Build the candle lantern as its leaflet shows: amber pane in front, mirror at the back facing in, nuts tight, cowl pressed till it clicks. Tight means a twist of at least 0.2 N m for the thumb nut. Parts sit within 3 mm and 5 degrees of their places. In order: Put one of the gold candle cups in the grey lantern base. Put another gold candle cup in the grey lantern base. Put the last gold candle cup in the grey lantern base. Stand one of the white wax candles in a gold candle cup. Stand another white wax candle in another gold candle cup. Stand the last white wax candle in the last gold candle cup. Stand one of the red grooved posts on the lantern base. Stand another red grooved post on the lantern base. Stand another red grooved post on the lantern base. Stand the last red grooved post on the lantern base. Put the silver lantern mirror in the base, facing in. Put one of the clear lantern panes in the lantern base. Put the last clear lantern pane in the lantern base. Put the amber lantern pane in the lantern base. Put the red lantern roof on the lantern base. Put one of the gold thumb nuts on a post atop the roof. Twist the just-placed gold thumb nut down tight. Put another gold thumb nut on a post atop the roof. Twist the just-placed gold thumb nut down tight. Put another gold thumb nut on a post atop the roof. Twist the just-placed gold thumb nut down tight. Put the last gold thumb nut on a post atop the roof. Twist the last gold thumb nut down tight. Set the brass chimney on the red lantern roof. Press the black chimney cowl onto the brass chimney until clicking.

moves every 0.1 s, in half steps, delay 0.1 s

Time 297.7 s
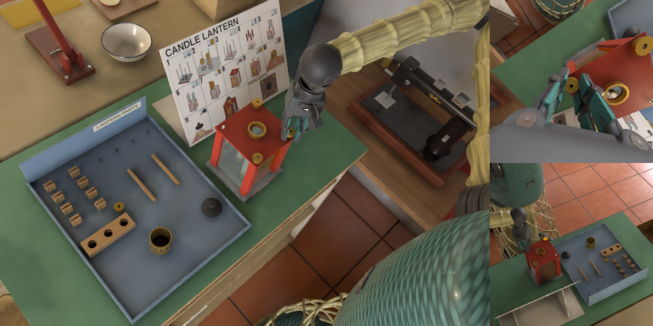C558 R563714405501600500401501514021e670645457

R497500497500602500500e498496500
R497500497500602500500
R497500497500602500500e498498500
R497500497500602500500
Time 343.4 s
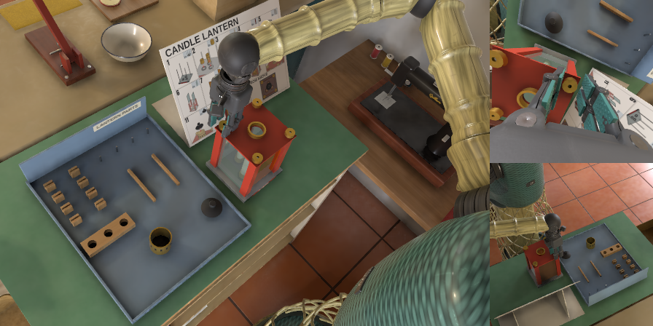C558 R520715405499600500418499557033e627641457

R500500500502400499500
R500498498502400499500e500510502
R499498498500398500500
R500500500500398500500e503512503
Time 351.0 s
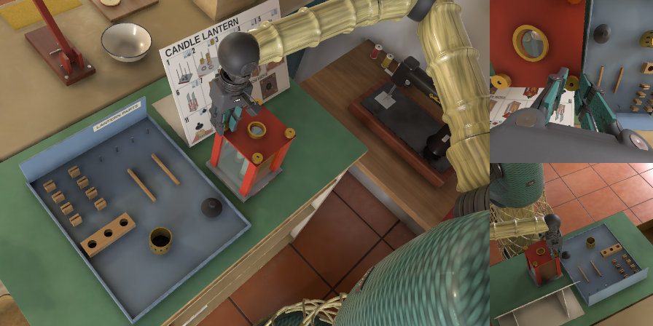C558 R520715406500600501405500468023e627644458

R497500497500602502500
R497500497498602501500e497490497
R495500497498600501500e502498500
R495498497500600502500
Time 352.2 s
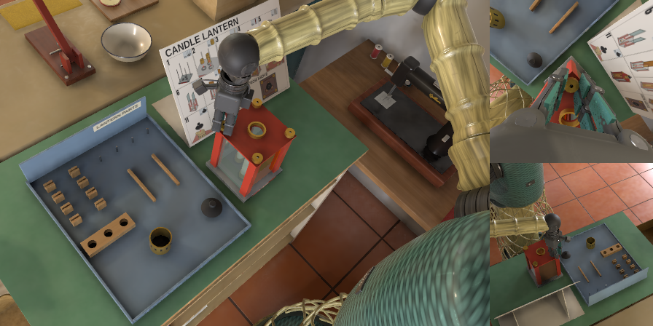C558 R520715405500600500534500594022e627638457

R494498500500600502500e500490498
R494498500500600502500e500490498
R494498500500602502500e500490498
R494498500500600502500e500490498
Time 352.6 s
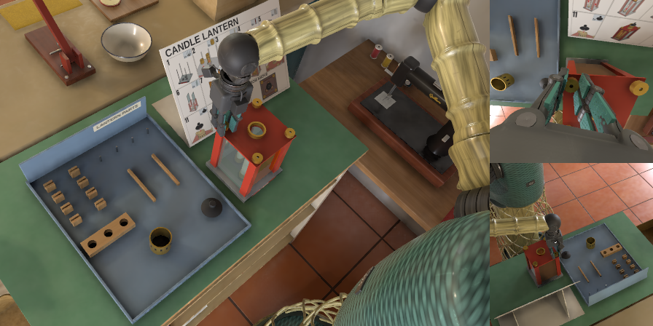C558 R520715405500600500594500534022e627636456

R494498500501600502500e500490498
R494498500501598502511
R494498500500540502500
R494498500500458502500e501508502
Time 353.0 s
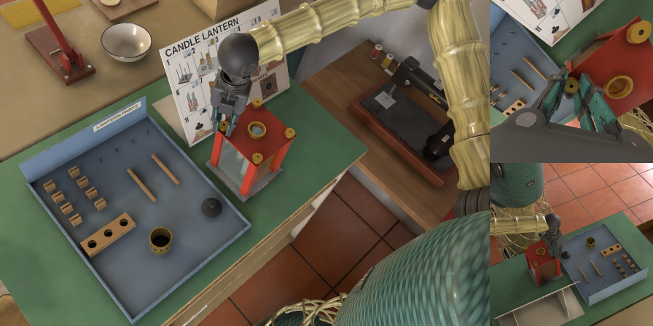C558 R520715405500600500597500475022e626634455

R494498500501410502500e503518505
R494498500501398502500
R494500500501396502500e501510502
R496500501502396500500e501516504
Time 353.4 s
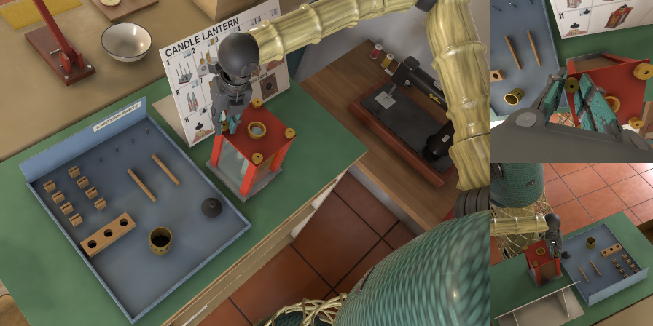C558 R520715405500600500593500537031e627635456

R500500500502398500500
R500498498500398500500e501512502
R500498498500398500500
R500500500502400500500e501512502
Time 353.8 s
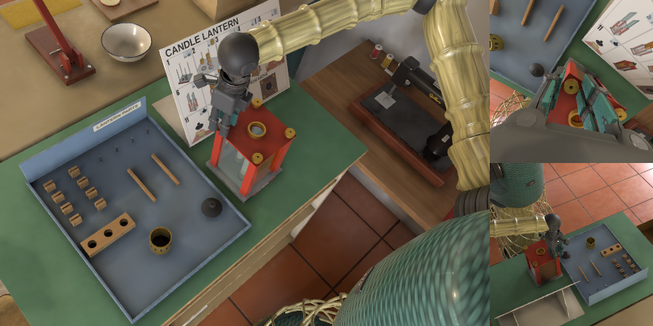C558 R519715405499600500530500596033e627638457

R500500500502400499500
R500500498502398499500e498510501
R499498498500398500500
R500500500500400500500e501514502
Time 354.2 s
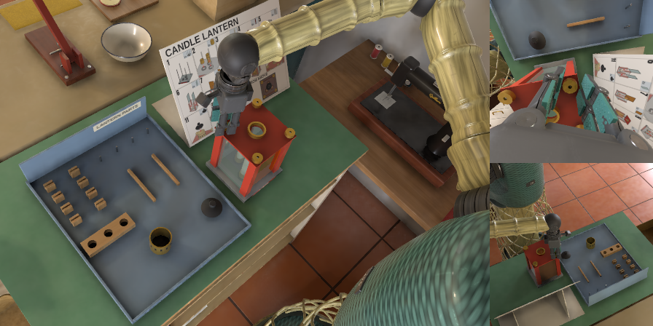C558 R520715405499600500462499593033e627640457

R500500500502400500500
R500502498502400500500e501512502
R499500498502398499500
R500500500500400498500e501510502
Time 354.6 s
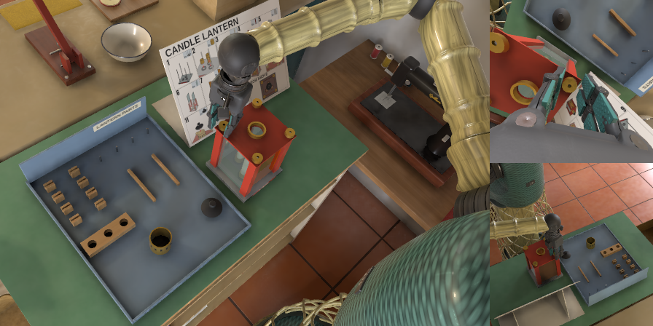C558 R520715405499600500408499540033e627642457

R500498500500400500500
R500500500502400500500e503512503
R500498498502398500500
R499500498500400498500e500508502
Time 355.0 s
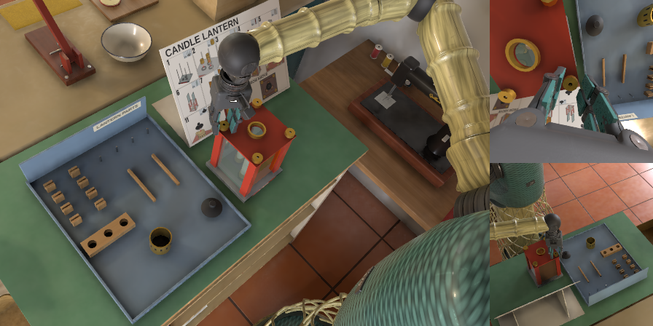C558 R520715405499600500407499464033e627644458

R499500498500400498500
R500500498502400500500e500506500
R500498500502398500500e503512503
R500500500500418500500
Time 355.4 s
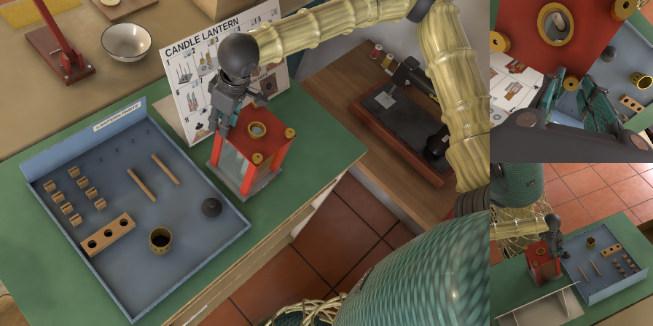C558 R520715405499600501467500405033e627646458

R500500500500458500500
hold
hold
hold
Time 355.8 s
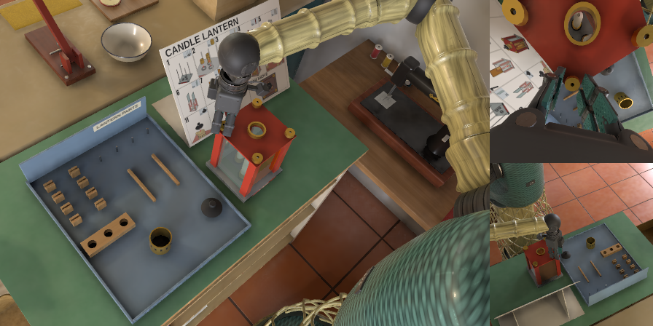C558 R520715405499600500486500401033e628646458

R499500498500544500486e498500500
R499500498500586500500
R500500500498600500500e499492498
R498498500498602501500e502498500
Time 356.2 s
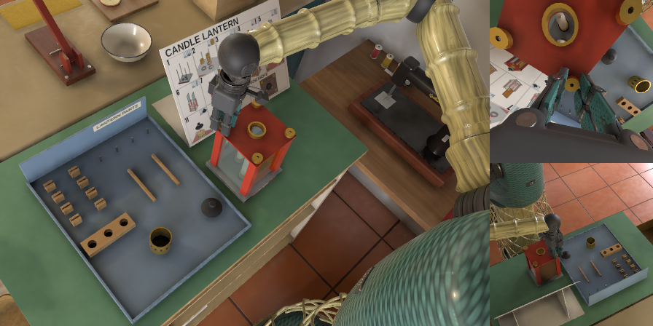C558 R520715405500600501446500416023e627645458

R496498499500602502500
R496498499500600500495e498492500
R496498499500602500500
R496498499500602502500e500492498
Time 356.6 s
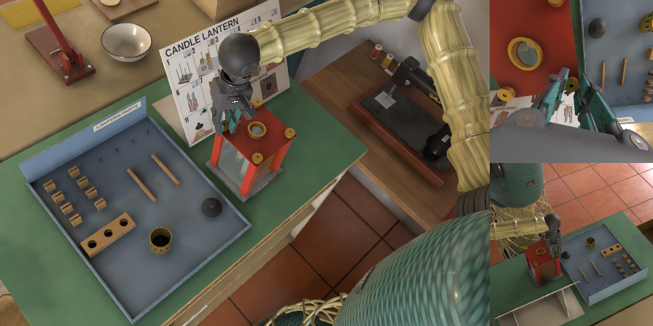C558 R520715405500600500401500487021e627643458

R496498501500602502500
R494498500500602502500e500496500
R494498500500602502500
R494498500500602502500e500490498
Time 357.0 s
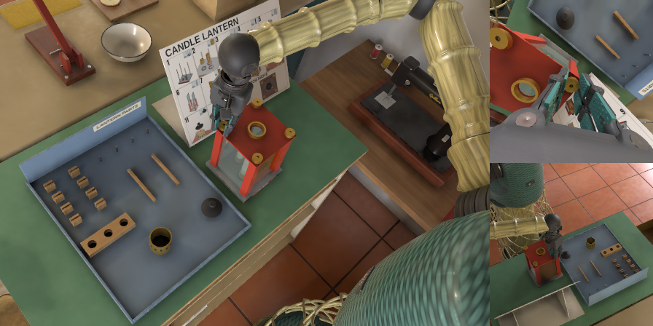C558 R520715405500600500415500553021e627643457

R494498500500602502500
R494498500500600502500e500492498
R494498500500602502500e502498500
R494498500500602502500
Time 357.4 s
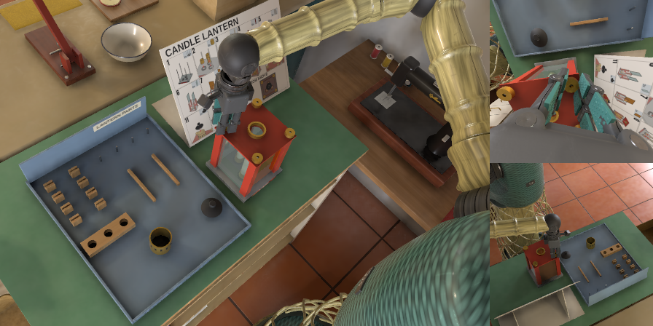C558 R520715405500600500486500599021e627640457

R494498500500602502500e500488498
R494498500501602502500
R494498500500600502500e500490498
R494498500500602502500e500498500
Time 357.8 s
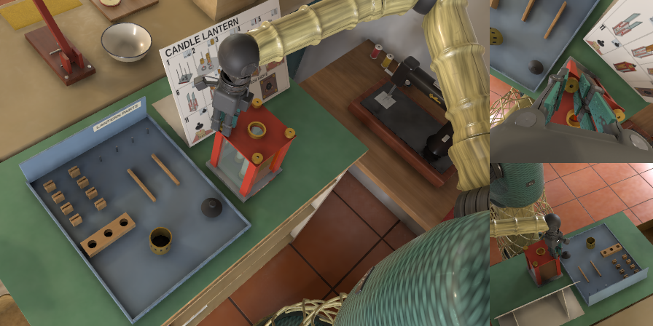C558 R520715405500600500552500586021e627638456

R494498500500602502500
R494498500500600502500e500488498
R494498500500602502500
R494498500500602502500e500490498
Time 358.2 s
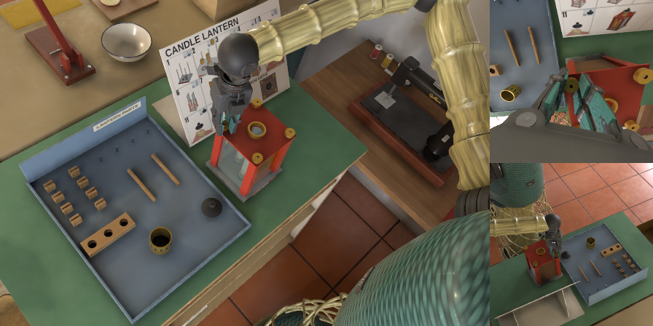C558 R520715405500600500599500516021e627635456

R494498500501600502512
R494498500501540502500e499494498
R496498499500456502500
R500500500500410500500e503512503
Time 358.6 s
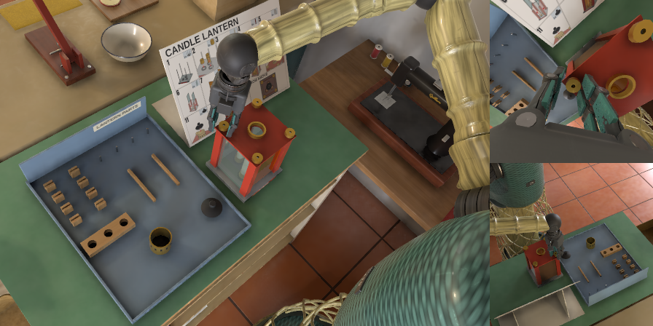C558 R519715405500600500598500482033e626634455

R502498500502398500500e503516505
R500500500502398500500
R499502498500398500500e501512502
R499500498500398498500e499518504
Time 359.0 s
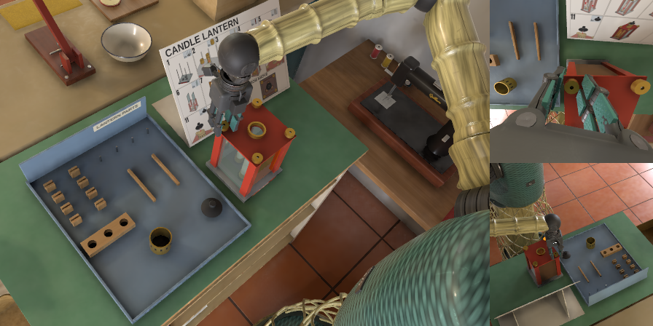C558 R519715405499600500577501564033e627637456

R500498500502400499500
R500500500502400500500e501510502
R500502498500398500500
R500500498500398498500e501510502
